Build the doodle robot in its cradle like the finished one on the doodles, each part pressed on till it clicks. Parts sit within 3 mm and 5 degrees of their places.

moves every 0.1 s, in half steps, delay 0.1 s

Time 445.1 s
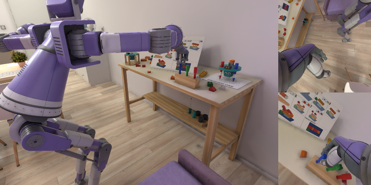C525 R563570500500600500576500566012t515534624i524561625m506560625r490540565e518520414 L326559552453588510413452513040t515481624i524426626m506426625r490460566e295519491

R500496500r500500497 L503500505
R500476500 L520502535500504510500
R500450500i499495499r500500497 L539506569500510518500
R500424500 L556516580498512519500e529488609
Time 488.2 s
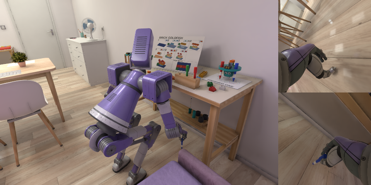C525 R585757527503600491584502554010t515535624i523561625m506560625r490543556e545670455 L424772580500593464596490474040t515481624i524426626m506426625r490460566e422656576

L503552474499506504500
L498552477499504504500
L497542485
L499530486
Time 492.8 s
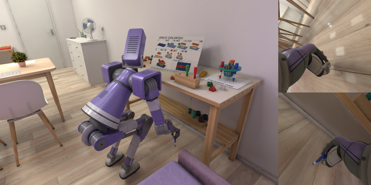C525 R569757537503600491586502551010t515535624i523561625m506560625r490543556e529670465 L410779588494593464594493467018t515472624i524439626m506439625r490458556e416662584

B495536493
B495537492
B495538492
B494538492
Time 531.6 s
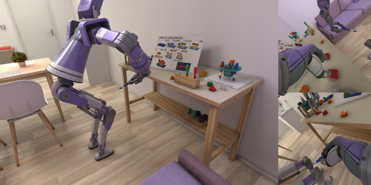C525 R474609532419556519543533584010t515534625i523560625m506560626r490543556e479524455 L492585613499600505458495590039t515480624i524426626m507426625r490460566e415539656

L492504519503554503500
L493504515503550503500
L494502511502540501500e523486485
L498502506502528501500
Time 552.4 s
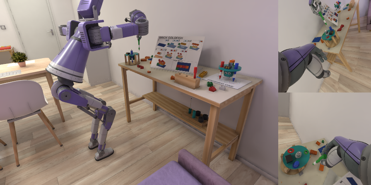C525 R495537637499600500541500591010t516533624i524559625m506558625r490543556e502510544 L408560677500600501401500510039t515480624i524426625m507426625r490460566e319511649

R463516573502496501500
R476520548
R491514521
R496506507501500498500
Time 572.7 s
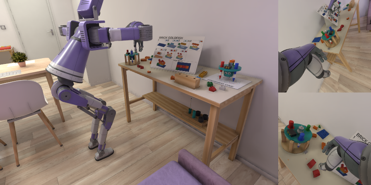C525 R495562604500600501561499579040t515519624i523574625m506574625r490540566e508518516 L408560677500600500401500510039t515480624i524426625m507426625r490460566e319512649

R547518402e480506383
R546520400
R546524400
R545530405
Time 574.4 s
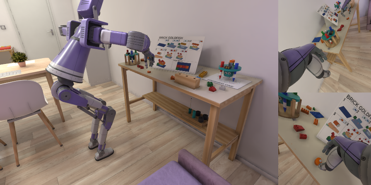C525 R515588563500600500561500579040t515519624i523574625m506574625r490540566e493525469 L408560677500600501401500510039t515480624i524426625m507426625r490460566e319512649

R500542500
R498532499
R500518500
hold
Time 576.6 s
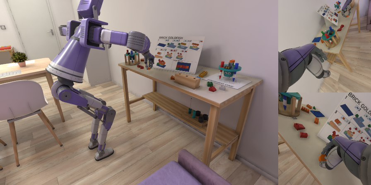C525 R514587563500600500561500579023t515526624i524564625m506564625r490540560e493524470 L408561677500600501401500510039t515480624i524426625m507426625r490460566e319512649

R475412555t501517495i499492497m499492496e533476548
R466430573t501518495i499491497m500491496r500501498e542482568
R463444583500498500500e544486588
R459460591t501518495r500501499e543488602
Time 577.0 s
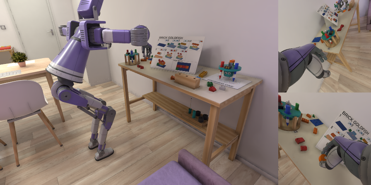C525 R511570572500600500561500579022t515526624i524564625m506564625r490541557e499520478 L408561677500600501401500510039t515480624i524426625m507426625r490460566e319512649

R458472592t502519495r500501499e537490606
R455474598e530490615
R457480597e520492615
R455482598e511490613
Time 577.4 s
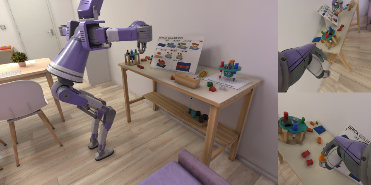C525 R500561594500600500561500579022t516526624i524564625m507564625r490543556e507518502 L408561677500600501401500510039t515480624i524426625m507426625r490460566e319512649

R455482598e500486617
R454482600e492488613
R455482595500498500500e483490608
R455482595e477486600
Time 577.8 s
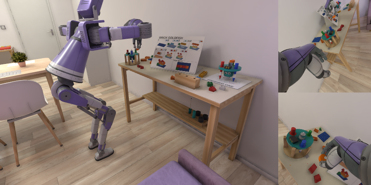C525 R490557615500600500561500579022t516527624i524564625m507564625r490543556e507515527 L408561677500600501401500510039t515480624i524426625m507426625r490460566e319512649

R455484598e467486603
R455488598e461490598
R458494592e458494585
R466506573
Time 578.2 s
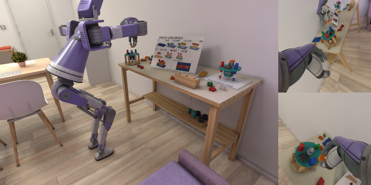C525 R480554636500600499560501580022t516527624i524564625m507564625r490543556e500512549 L408561677500600501401500510039t515480624i524426625m507426625r490460566e319512649

R480514546
R491514524503500500500
hold
hold
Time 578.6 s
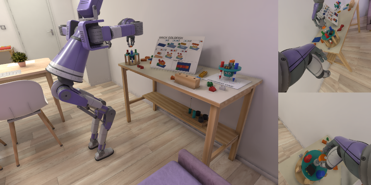C525 R475555647500600500560501580022t516527624i524564625m507564625r490543556e494513560 L408561677500600501401500510039t515480624i524426625m507426625r490460566e319511649

hold
hold
R500510500
R499522502498498499500
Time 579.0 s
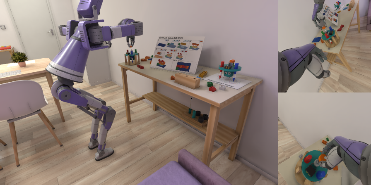C525 R475555648500600501560500580022t516527624i524564625m507564625r490543556e494513559 L408561677500600501401500510039t515480624i524426625m507426625r490460566e319511649

R500524503
R502518501
R500514500
R500512500
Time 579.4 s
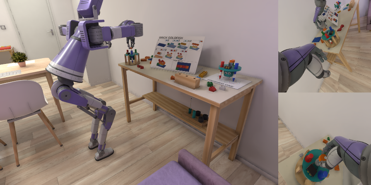C525 R475560648500600500559500580022t516527624i524564625m507564625r490543556e494516560 L408561677500600501401500510039t515480624i524426625m507426625r490460566e319511649

R500512500
R500514500
hold
hold
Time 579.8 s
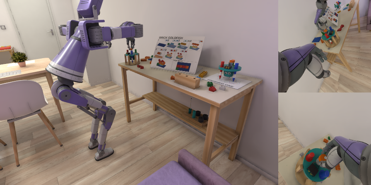C525 R475562648500600500559500580022t516527624i524564625m507564625r490543556e494517560 L408561677500600501401500510039t515480624i524426625m507426625r490460566e319511649

hold
R500500500
Rt501515496i499493498m499494498
R500498500t500505499i499498499m500498499
R500496500t500499500i500501500m500501500
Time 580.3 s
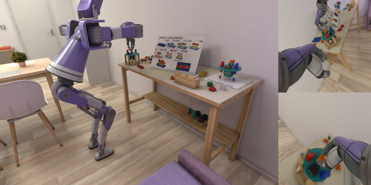C525 R475563648500600500559500580022t516526624i524564625m506564625r490543556e494518560 L408561677500600501401500510039t515480624i524426625m507426625r490460566e319511649

R500496500t500499500i500501500
R500496500t500498500i500502500m500501500
R500492500t500498500i500502500m500502500
R500486500t500495500i500506500m500506500r500499502
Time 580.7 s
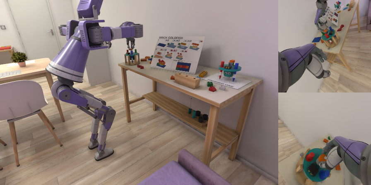C525 R475562648500600500559500580026t516524624i524566625m506566625r490543556e494517560 L408561677500600501401500510039t515480624i524426625m507426625r490460566e319511649

R502478501t500497500m500506500r500499505
R505476504i500504500r500497506
R515484513r500498506e497484503
R525492520r500499505
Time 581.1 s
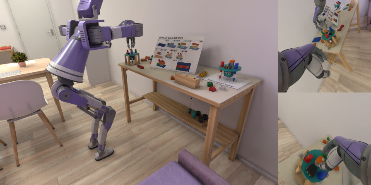C525 R475559648500600500559500580035t515521624i524571625m506572625r490542559e494515560 L408561677500600501401500510039t515480624i524426625m507426625r490460566e319511649

R523500522
R520506519r500500502
R513512513
R505514504
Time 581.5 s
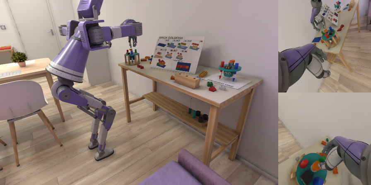C525 R480557652500600500559500580036t515520624i524572625m506572625r490540565e493514562 L408560677500600501401500510039t515480624i524426625m507426625r490460566e319511649

R500518500
R501520498
R501528498t500501500
R501534498
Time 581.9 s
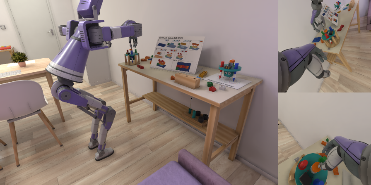C525 R481559653500600500559500581036t515521624i524572625m506572625r490540566e492516562 L408560677500600501401500510039t515480624i524426625m507426625r490460566e319511649

hold
R503534500
hold
R503532500t500500501
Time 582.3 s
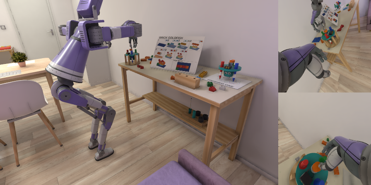C525 R481560653499600500559500581036t515521623i524572625m506572625r490540566e492516562 L408560677500600501401500510039t515480624i524426625m507426625r490460566e319511649

R503528500t500496501i499505500m500504500
R503508500t500488501i499510500m500510500
R501482498t500486501i500510500
R498444493t500484501m500506500e504468493
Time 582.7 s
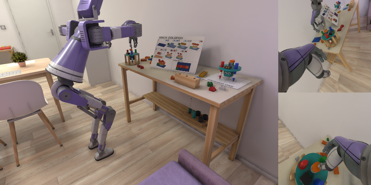C525 R481560653499600499559502580048t515516624i523579625m506579625r490540566e492516562 L408561677500600500401500510039t515480624i524426625m507426625r490460566e319511649

R494412485t500496500e503448490
R488410467t500502500e508450481
R483420455t500504500e514458470
R483448452e513470472
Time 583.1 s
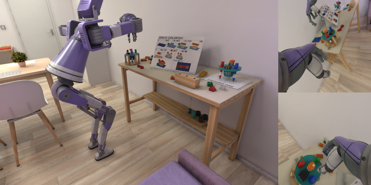C525 R479543648500600500559500580059t515509625i524583625m506583625r490540566e493508560 L408560677500600501401500510039t515480624i524426625m507426625r490460566e319512649

R485468459
R491488477
hold
hold
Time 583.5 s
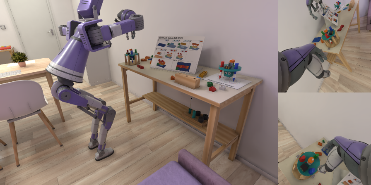C525 R477537641501600500559499580057t515510625i524583625m506583625r490540566e496503555 L408560677500600501401500510039t515480624i524426625m507426625r490460566e319512649

hold
R500500500
hold
hold
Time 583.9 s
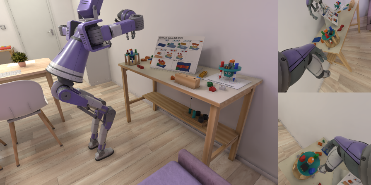C525 R477537641500600500559500580057t515510625i524583625m506583625r490540566e496503555 L408560677500600501401500510039t515480624i524426625m507426625r490460566e319512649

hold
hold
hold
hold
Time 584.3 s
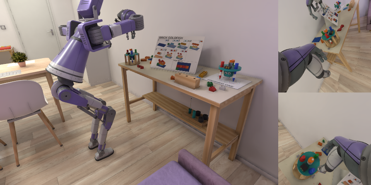C525 R477537641500600500559500580057t515510625i524583625m506583625r490540566e496503555 L408560677500600501401500510039t515480624i524426625m507426625r490460566e319512649

done
